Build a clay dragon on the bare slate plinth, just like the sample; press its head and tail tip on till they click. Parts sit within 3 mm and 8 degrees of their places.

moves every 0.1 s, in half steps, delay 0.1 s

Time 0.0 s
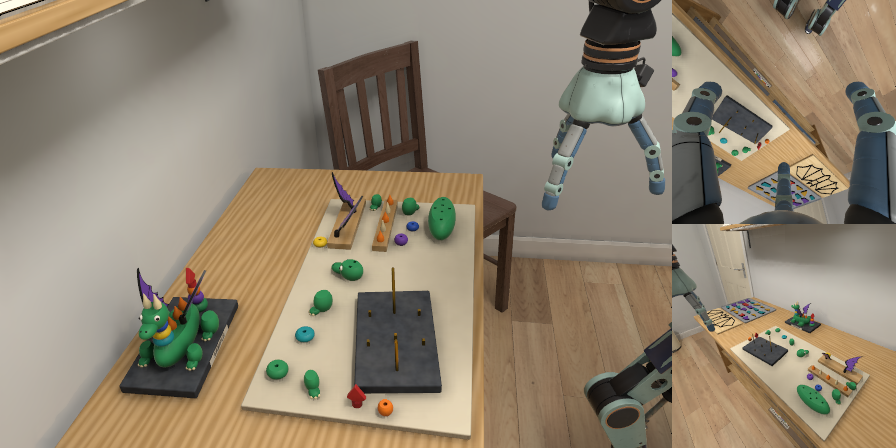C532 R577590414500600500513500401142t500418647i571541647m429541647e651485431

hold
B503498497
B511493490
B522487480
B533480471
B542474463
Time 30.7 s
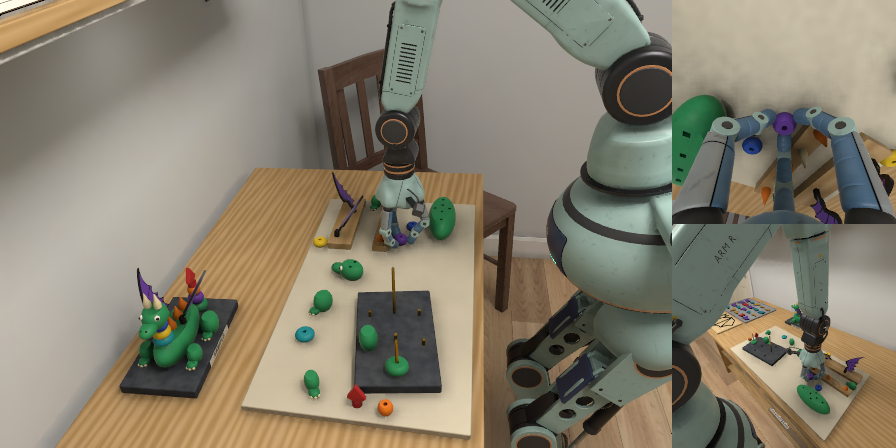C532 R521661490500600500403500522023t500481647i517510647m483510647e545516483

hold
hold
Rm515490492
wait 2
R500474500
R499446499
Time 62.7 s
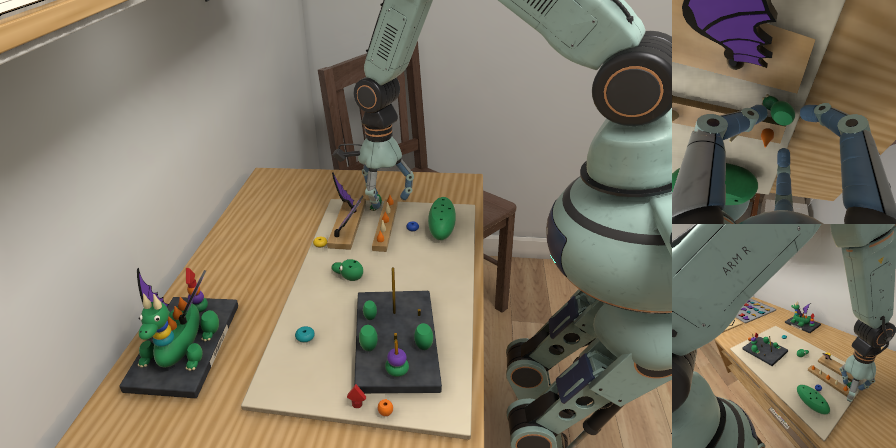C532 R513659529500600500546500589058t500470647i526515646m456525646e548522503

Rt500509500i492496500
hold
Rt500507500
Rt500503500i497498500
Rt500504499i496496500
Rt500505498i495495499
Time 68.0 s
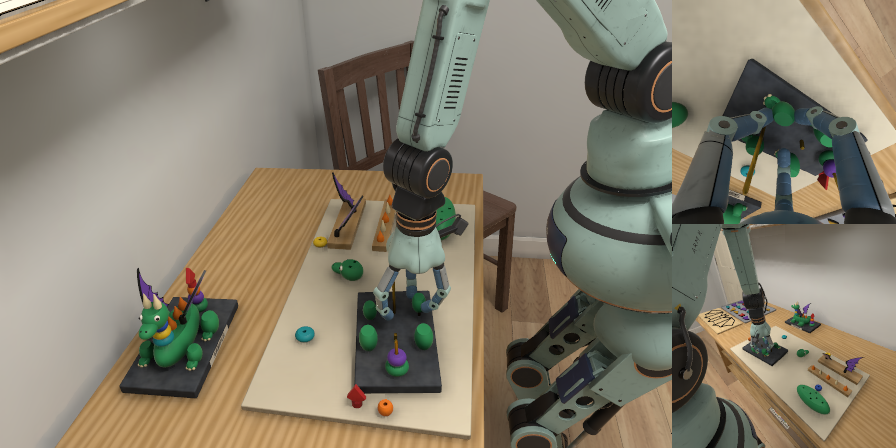C532 R520652427497600502501502400046t500478647i518511647m456525646e552510445

R500510500
hold
hold
hold
R501506501
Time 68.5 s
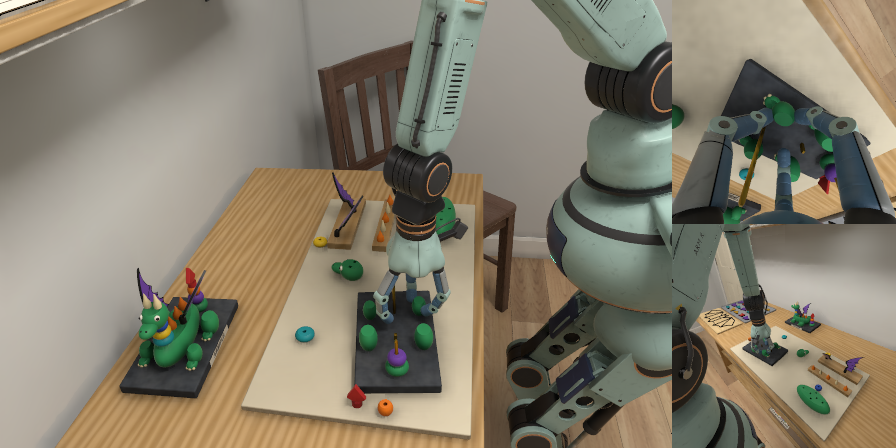C532 R520653427497600502501502400046t500478647i518511647m456525646e551511444

R501512501
R500510500
hold
hold
Rt500490500i508504500
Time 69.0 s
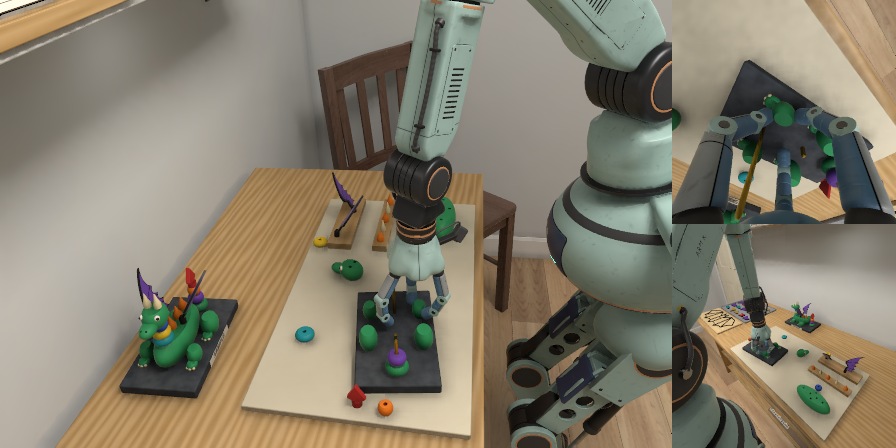C532 R520655427497600502501502400046t500478647i518511647m456525646e550512444

Rt500489498
Rt500491497i507505499
Rt500495499i505504500
Rt500501501i502501500
Rt500503502i500500501
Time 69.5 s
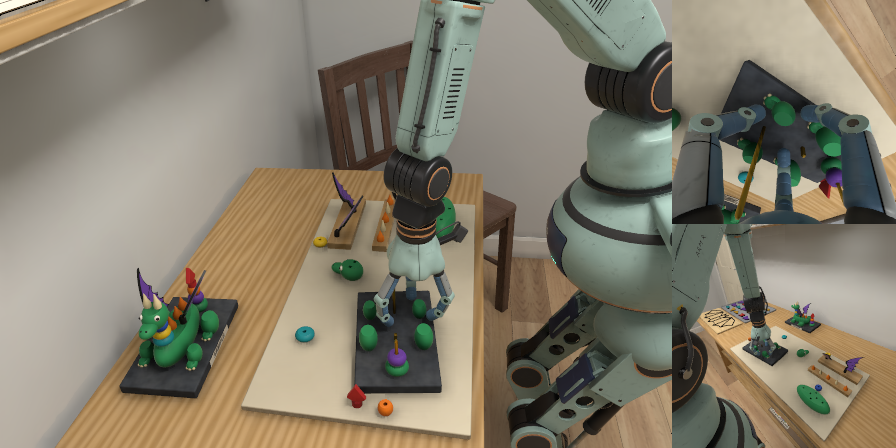C532 R520655427497600502501502400060t500468646i527516646m456525646e550512444

Rt500504501
hold
hold
hold
R500494500
R500484500
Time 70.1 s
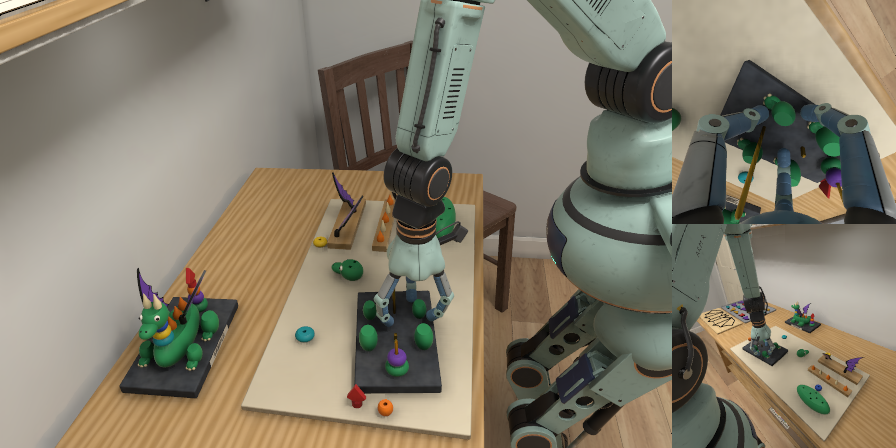C532 R520654427497600502501502400057t500471647i526515647m456525646e550512444

R500476500
R500474500
R500484500
hold
hold
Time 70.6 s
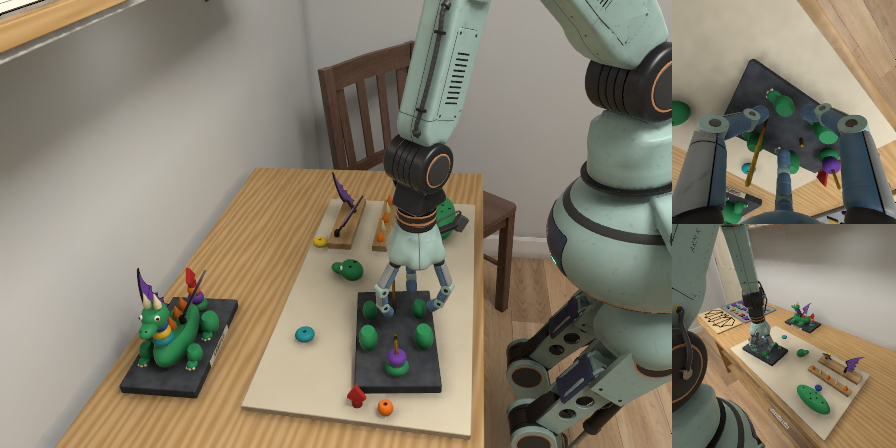C532 R520650427497600502501502400057t500471647i526515647m456525646e553508445

R499474501t500505500i495497500m505497500
R499444501m511494500
R499428499499498501500i495497500
R499426493500496500500m510494500
R492438474501490499500m510494500
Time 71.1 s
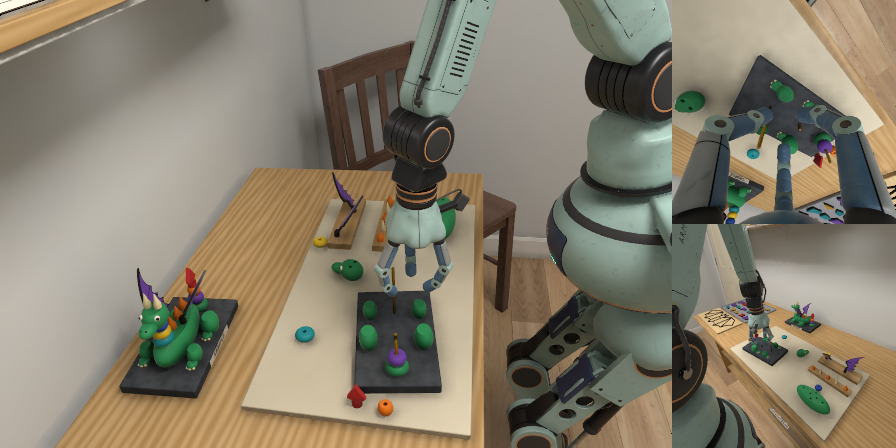C532 R520635427497600502502502400041t500476647i521512647m467519647e563500449

R482458450500482497500m510494500
R470482420500472497500
R463502396500462497500t500506498i492495497m505497498
R462522386499454499500t500501500i500499500m504498500
R461538388499452499500t500499500i502501500
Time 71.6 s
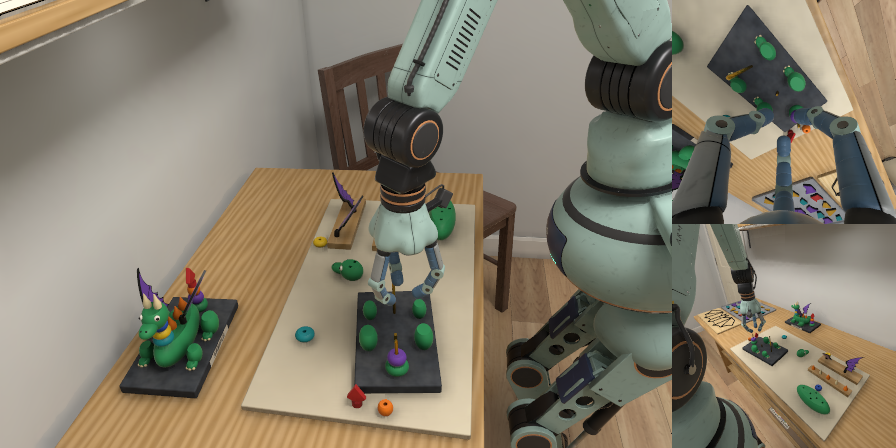C532 R512632401498600502535502406028t500479646i518510646m478512646e560505439

R463554396499454499500t500497501m502499501
R468566406497460497500
R478572435497472500500
R488574464497482500500
R495562486497490500500
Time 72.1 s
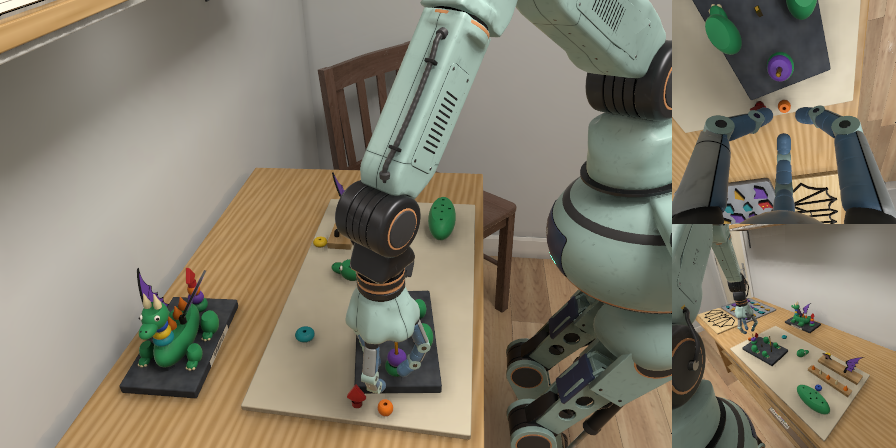C532 R506649383501600501559501420031t500477647i521512646m480512647e549523423

R497548497
R500524500
R501508501
hold
hold
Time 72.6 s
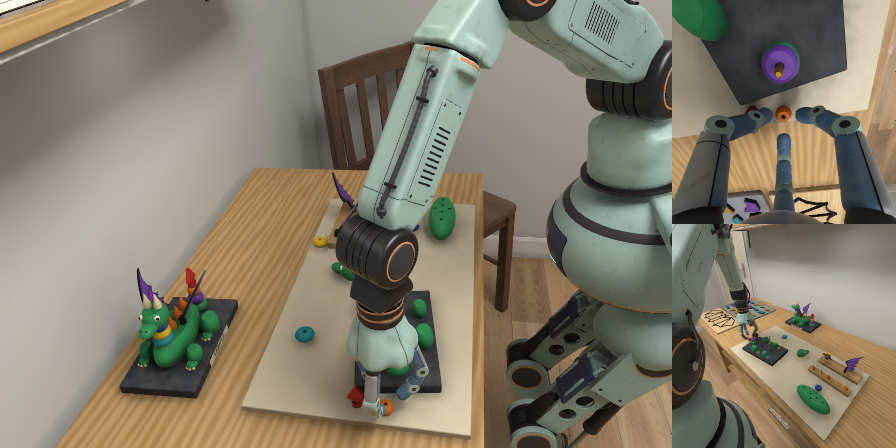C532 R505655383500600500561500420031t500477647i521512646m480512647e547528422

hold
R500514500500500503500
R500528500
R500530500
R500522500
R500512500
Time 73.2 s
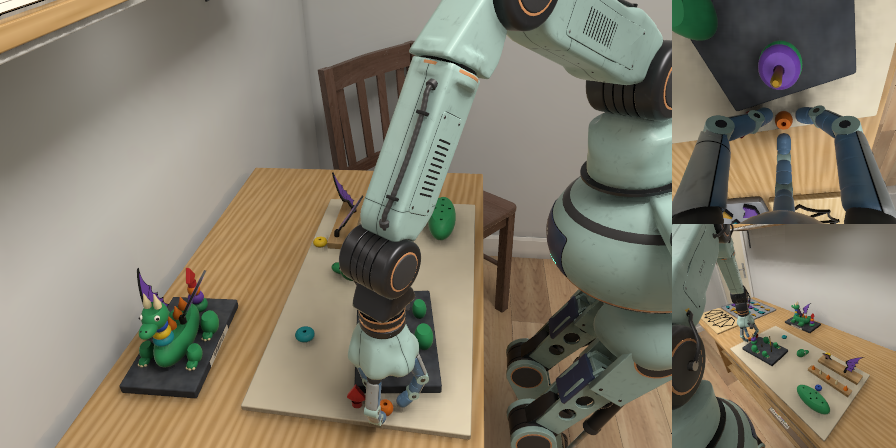C532 R505660383499600500561501420031t500477647i521512646m480512647e546531420

hold
hold
hold
R501500501t500505500i496498500m504498500
hold
Rt500505500i496498500m505498500
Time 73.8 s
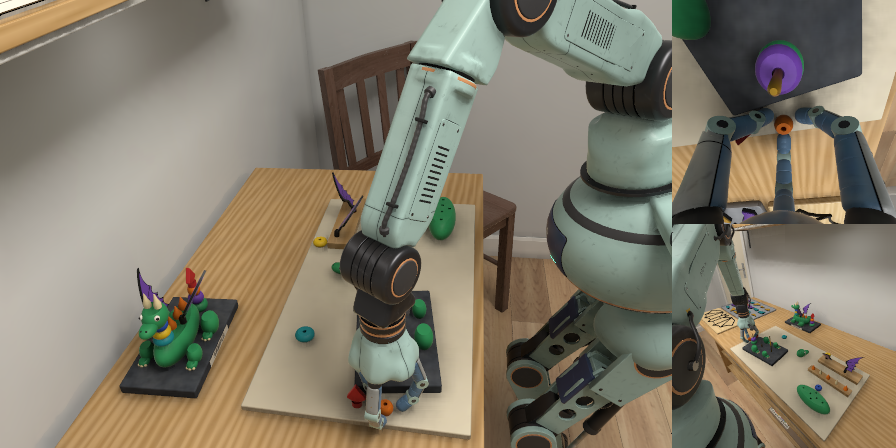C532 R505661383499600500561501420024t500481647i518510647m483510647e546531420

Rt500505500i496497500m505497500
Rt500505500i496497500m504497500
Rt500500499i496497500m500499500
Rt500505498i494497497m506496497
Rt500510495i489494493m513492493
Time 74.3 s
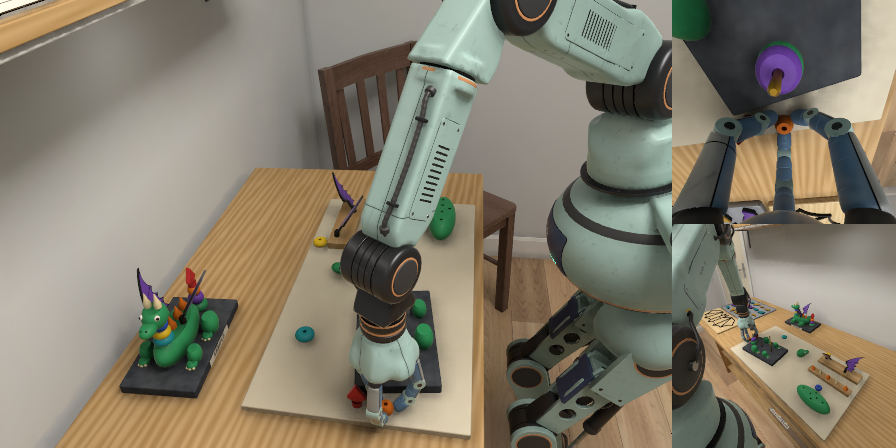C532 R505661383499600500561501420018t500483647i515508647m485509647e546531420

Rt500514493i485491490m518490489
hold
Ri486492492
hold
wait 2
R500476500
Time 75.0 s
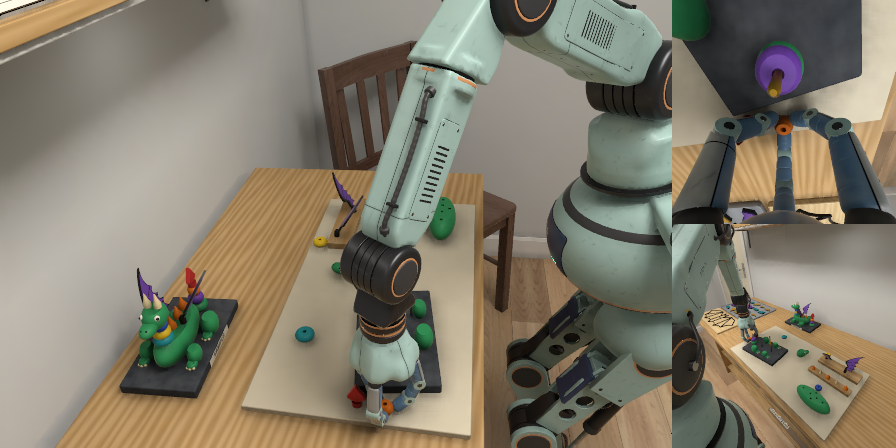C532 R505661383499600500561501420016t500484646i514508646m486509646e546531420

R501452501500502500500
R504434510500506500500
R507426521500510500500
R514424540501516499500
R519430554500520497500
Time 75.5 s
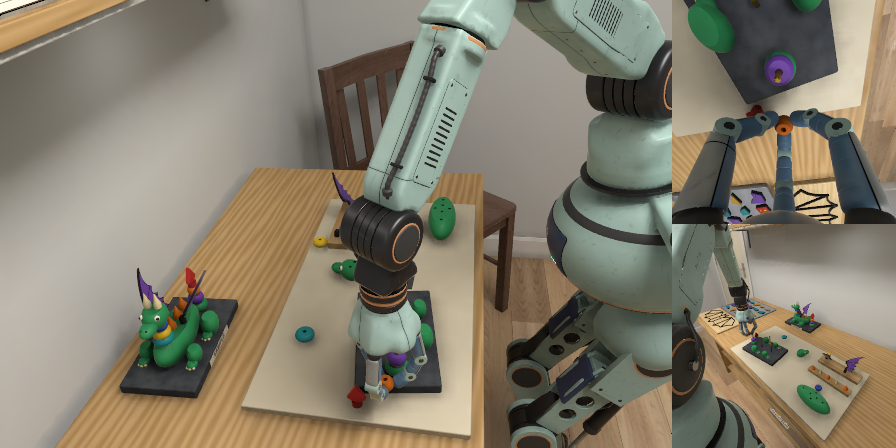C532 R507646386499600500556501417016t500484646i514508646m486509646e552518427

R520450555500518497500
R516474548501514499500
R511500531501508499500
R505514517500504500500
R503514506
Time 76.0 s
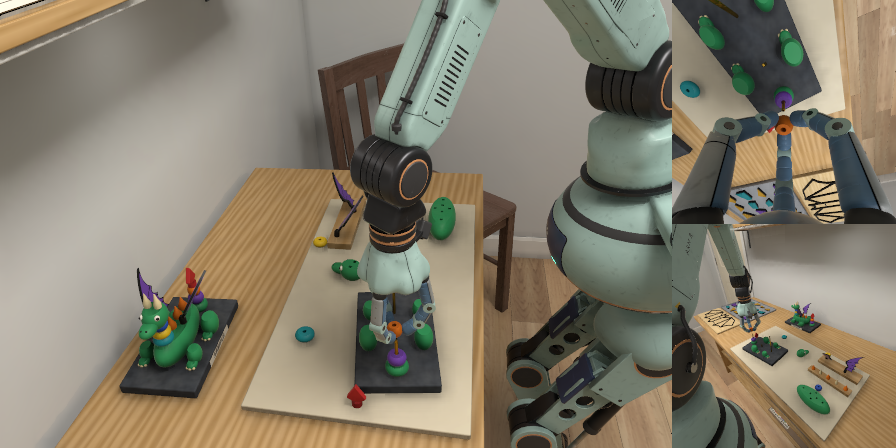C532 R511638398500600500545500411016t500484646i514508646m486508646e556510435

hold
R500500500501500499500
hold
hold
hold
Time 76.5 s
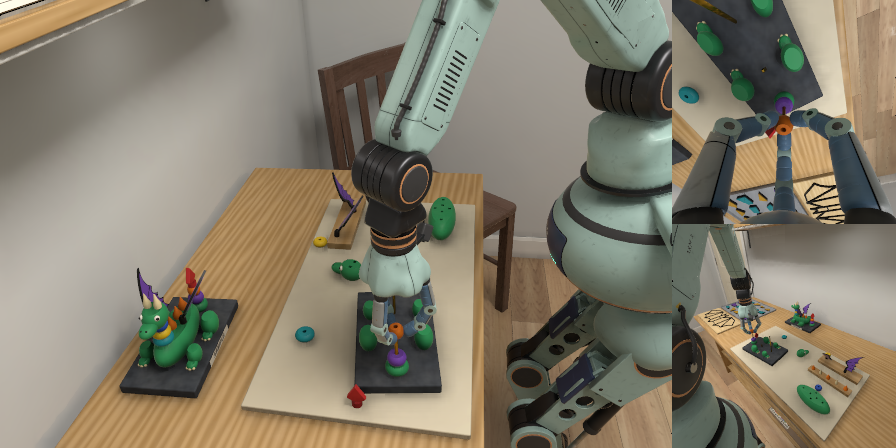C532 R511639399500600500544500410016t500484646i514508646m486508646e555511434

hold
R500506500500500508500
R501508499500500514500
R503504497500500511500m516489490
hold
hold
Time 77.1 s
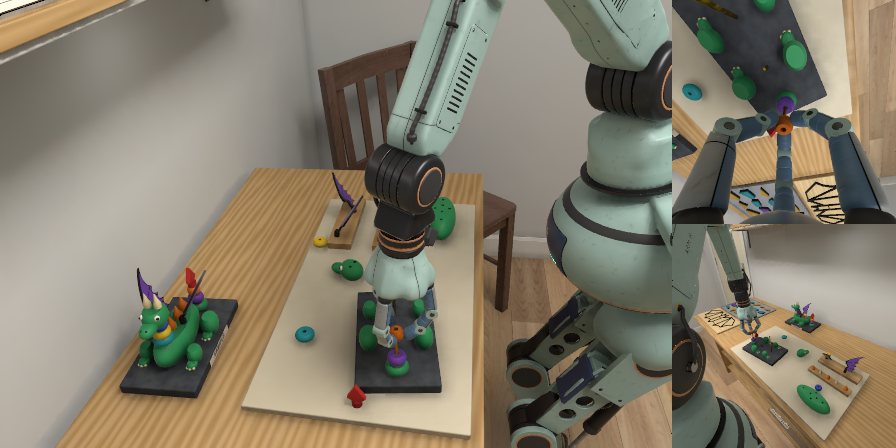C532 R511640399493600500544504410016t500484646i514508646m486508646e557510434

R499504501501500499500
R499508501
R500512500
R500512500
hold
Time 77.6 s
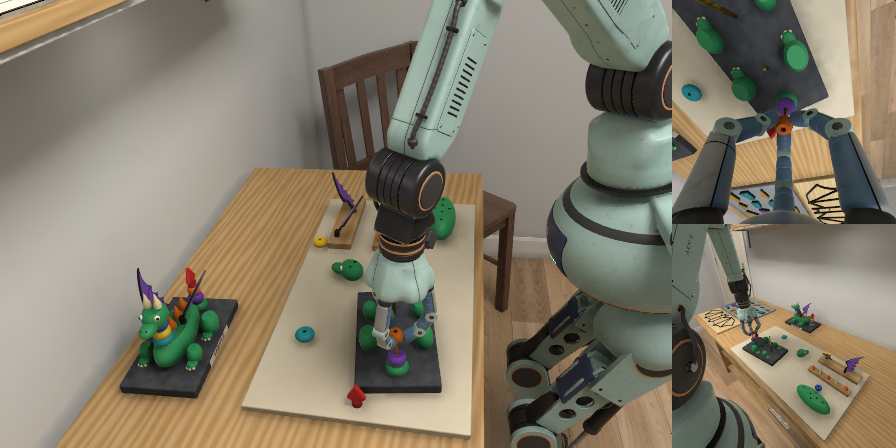C532 R511642399493600501544504410016t500484646i514508646m486508646e555511433

hold
hold
R501514501
R501528501
R500528500
